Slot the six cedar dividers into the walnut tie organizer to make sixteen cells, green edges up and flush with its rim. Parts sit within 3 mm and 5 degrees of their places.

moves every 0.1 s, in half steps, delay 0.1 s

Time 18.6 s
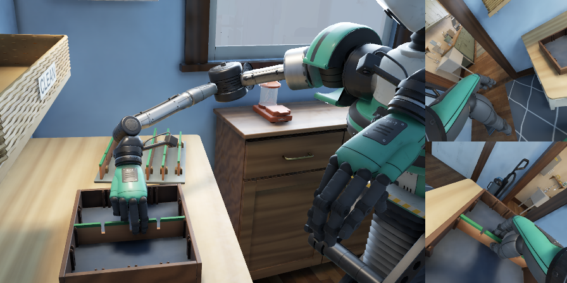C522 R466628441503599490519490402000t516539624i524554625m506554625r490543556l478541551e516567524 L549565361500600500588500548096t515512623i521394624m504394625r487393622l472396602e638544326

hold
Rt502517493i498491496m499492496
R500502500t500502500i500499500m500499500
R500500500t500499500i500501500m500501500
R500498500t500499500i500502500m500502500
R500488500t500499499i500502499m500502499
R500474500t500498500i500503500m500502500
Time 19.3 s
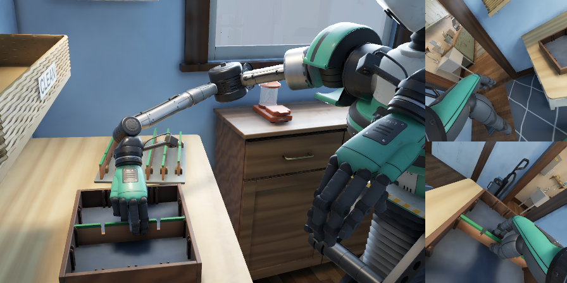C522 R466628441503599490519490402004t515537625i525556626m506556625r490543556l478541551e516567524 L548565361500600500588500548096t515512623i521394624m504394625r487393622l472396602e638544326

R498446502t500493500i499507500m500506500r500499502l500499501
R498428502500502500500t500494500r500500504l501498505
R496434509500506500500r500499504l500499504
R493460518502510498500i500501500r500498506l501499503
R487482535502516498500r500498505l500500502
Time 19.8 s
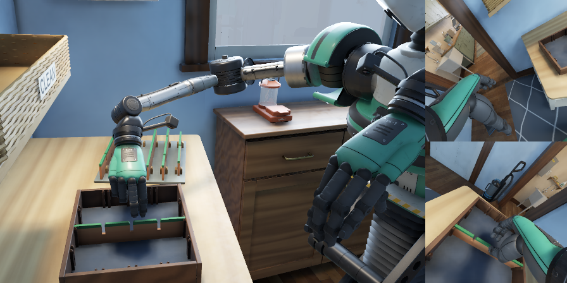C522 R465614442503599490517490402017t515531624i524563625m506562625r490542560l478540554e516562527 L549565361500600500588500548096t515512623i521394624m504394625r487393622l472396602e638544326

R480496549500524500500r500500503
R475502565500532500500r500500502l500500502
R472502573502536500500r500500502
R471502577502538500500l501500502
R471504577502538500500e530470547
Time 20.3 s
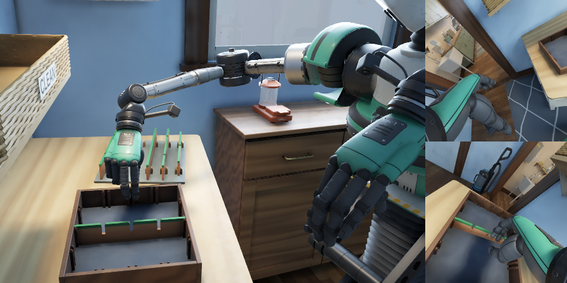C522 R460612455501600490494491401017t515530624i524563625m506563625r490541565l478539557e521559537 L548565361500600500588500548096t515512623i521394624m504394625r487393622l472396602e638544326

R469504576502538500500l500500502
R467502576500538500500
R469502578500538498500
R471502577502538500500l501500500
R471502576502538500500
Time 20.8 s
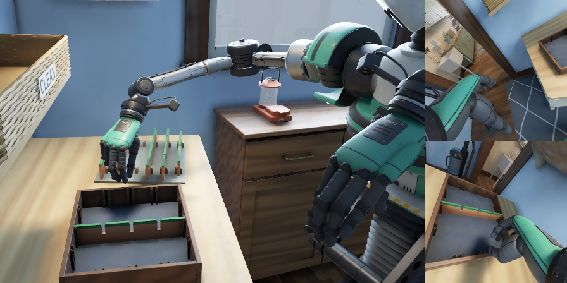C522 R452612475499600491461491408017t515530624i524563625m506563625r490541566l478539559e529553547 L548565361500600500588500548096t515512623i521394624m504394625r487393622l472396602e638544326

R471502576502538500500
R469502578502540500500
R469504578502540500500
R467504578502538500500
R467502576502538500500
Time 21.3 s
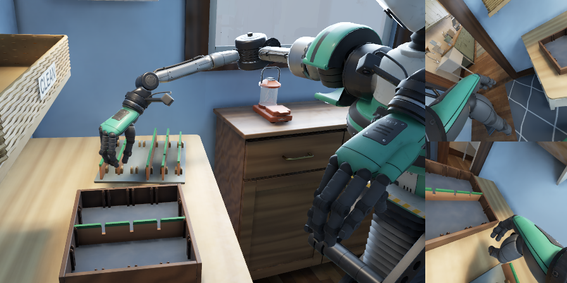C522 R444612495497600493432493427017t515530624i524563625m506563625r490541566l479539559e535550553 L548565361500600500588500548096t515512623i521394624m504394625r487393622l472396602e638544326

R469502578502538500500
R469502576502538500500
R469502578502538500500
R469502578502538502500
R469504578502538502500
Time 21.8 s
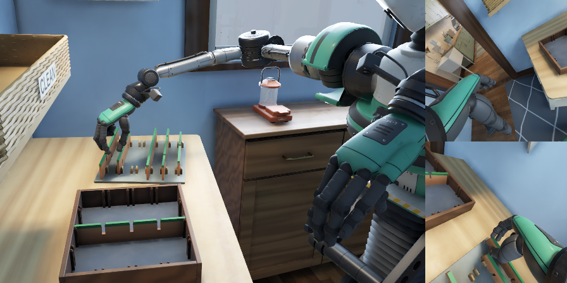C522 R437612513496600495413494451017t515530624i524563625m506563625r490541566l479539559e537548555 L549565361500600500588500548096t515512623i521394624m504394625r487393622l472396602e638544326

R469506576502538500500
R468512574502538500500
R472518569502536500500
R475520558502530500500
R482520542502522500500
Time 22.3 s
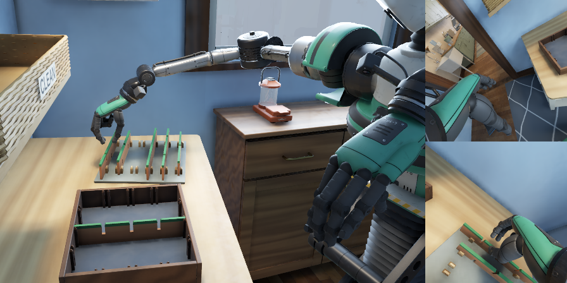C522 R429614535495600498401495486017t515530624i524563625m506563625r490541566l479539559e536549554 L548565361500600500588500548096t515512623i521394624m504394625r487393622l472396602e638544326

R489514527502512502500
R495510513502506502500
hold
hold
hold
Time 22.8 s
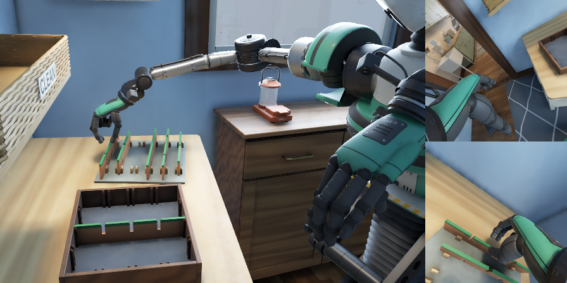C522 R426617542495600499400495497017t515530624i524563625m506563625r490541566l479539559e534551552 L548565361500600500588500548096t515512623i521394624m504394625r487393622l472396602e638544326

R500514500
R502526498
R502538498
R500540500
R500538500
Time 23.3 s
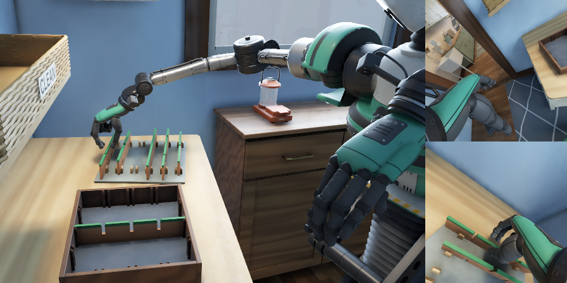C522 R426621541495600500400495497017t515530624i524563625m506563625r490541566l479539559e533552552 L549565361500600500588500548096t515512623i521394624m504394625r487393622l472396602e638544326

R500530500t500502500i500497500m500498500
R500522502t500504500i500495500m500496500
R500514500i500495500m500496500
Rt500504500i500494500m500496500
R500504500t499504500i500494500m500496500
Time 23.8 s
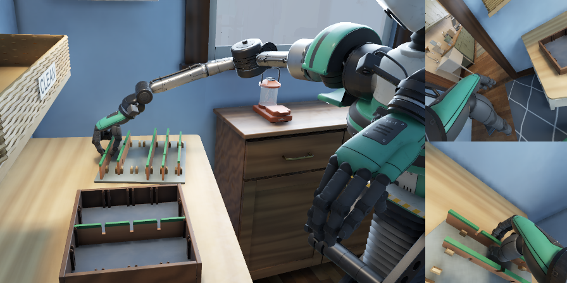C522 R426627541495600500400494497010t516534624i524558626m506559625r490541566l479539559e532555550 L548565361500600500588500548096t515512623i521394624m504394625r487393622l472396602e638544326

Ri500494500m500496500
Rt500504500i500495499m500495500
Rt500499500i499499499m500495500
Rt500502499i499497499m499500500
Rt501509497i498495498m500499498r500500499l500500499
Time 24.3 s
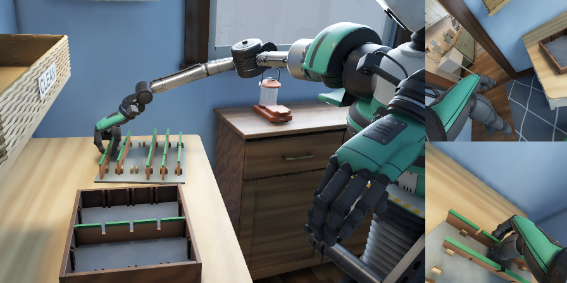C522 R426627541494600500400494497003t515535625i525553626m506554625r490541566l479539559e532555550 L549565361500600500588500548096t515512623i521394624m504394625r487393622l472396602e638544326

Rt501516495i498492498m500496497r500500497l500500497
Rt502519494i498491497m500493497
Rr500500497
Ri498490496m499493497r500500497l501501498
Rt501517494i497490496l501501498
Rr500500497l500501498
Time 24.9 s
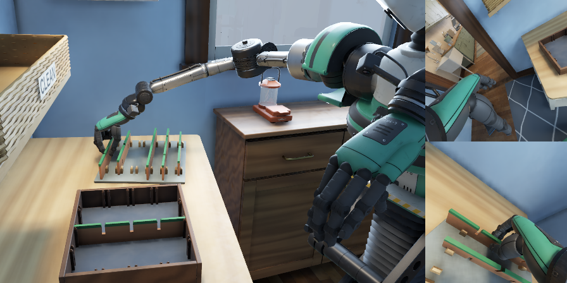C522 R426627541494600500400494497001t515537624i525553626m506553625r490541561l479540555e532555550 L548565361500600500588500548096t515512623i521394624m504394625r487393622l472396602e638544326

R500502500
R500496500r500501497l500500498
R500484500
R500458500r500501498l500501498
R500434500
R500420498r499501498l500501498
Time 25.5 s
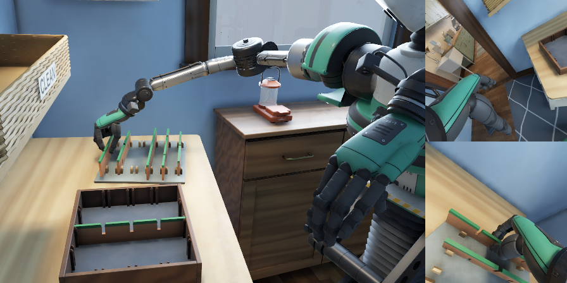C522 R426624541495600500400495497001t515537624i524553626m506553625r490541558l479541552e533553551 L548565361500600500588500548096t515512623i521394624m504394625r487393622l472396602e638544326

R502424491
R505444474
R509470455500498500500
R514490428
R516498411502496500500
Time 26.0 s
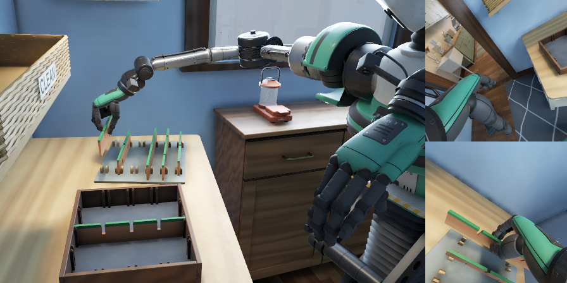C522 R427608536494600500400494496001t515537624i524553626m506554625r490542556l478542551e536549554 L549565361500600500588500548096t515512623i521394624m504394625r487393622l472396602e638544326

R520502400502496500500
R521502396500496500500
R521502394500496500500e483502487
R521502394500494500500
R521500394500494500500
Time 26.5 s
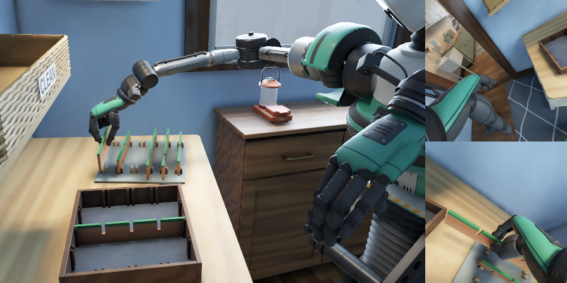C522 R432607511494600501400494493001t515537624i524553626m506554625r490542556l478542551e534550552 L548565361500600500588500548096t515512623i521394624m504394625r487393622l472396602e638544326

R523504395500496498500
R521502396500496500500
R521502394500496500500
R521502394500494500500
R519502394e464510454
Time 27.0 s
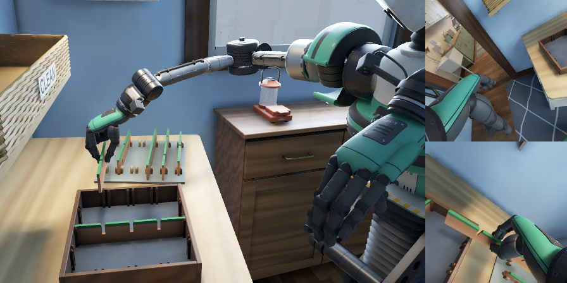C522 R436607487494600500401494490001t515537624i524553626m506554625r490542556l478542551e526554545 L548565361500600500588500548096t515512623i521394624m504394625r487393622l472396602e638544326

R519502394500496502500
R521500394500496502500
R523502395502496500500
R521502396500496500500
R520504398500496502500
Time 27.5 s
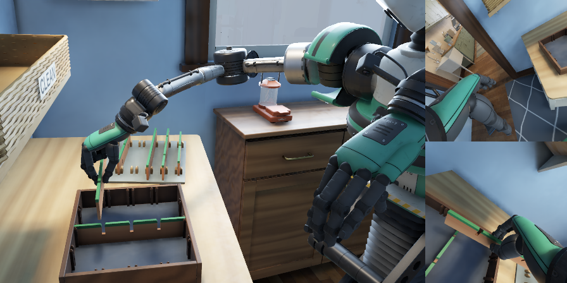C522 R442607457494600501401494486001t515537624i524553626m506554625r490542556l478542551e517558531 L548565361500600500588500548096t515512623i521394624m504394625r487393622l472396602e638544326

R517508405500496502500i498491497m499493496r500501500e474506434
R516516421500496500500
R512520440
R509520465500498500500
R503512483
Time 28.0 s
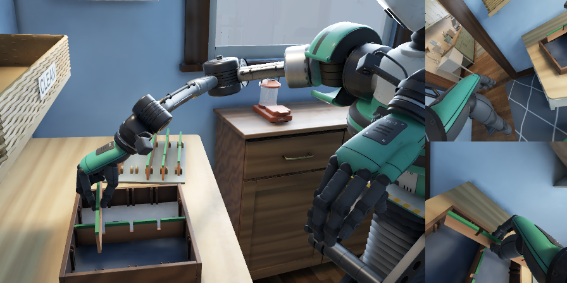C522 R446610434494600501402494482001t515537624i524552626m506554625r490543556l478542551e512562516 L548565361500600500588500548096t515512623i521394624m504394625r487393622l472396602e638543326

R501508494
hold
hold
hold
R502506502498502502500
R506510499495506503500
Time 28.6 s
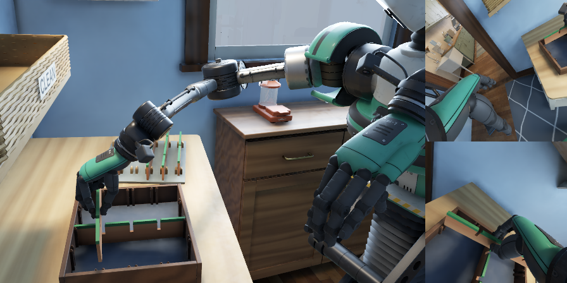C522 R447611432493600501402493482001t514537624i524552626m506554625r490543556l478542551e511562514 L548565361500600500588500548096t515512623i521394624m504394625r487393622l472396602e638543326

R508514498493508506500
R507514496493506506500
R504516499496504503500
R502516500
R500516500
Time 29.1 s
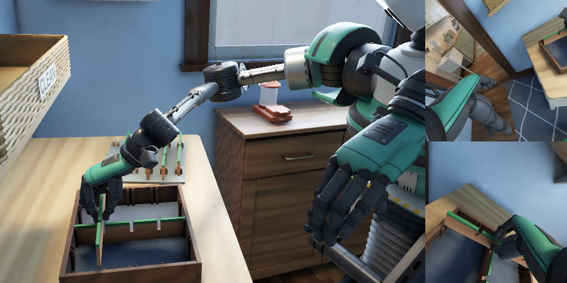C522 R448614431490599497401489487001t514537624i524552626m506554625r490543556l478542551e512564515 L548565361500600500588500548096t515512623i521394624m504394625r487393622l472396602e638543326

R500516500
R500518500
R500518500
R500514500
hold
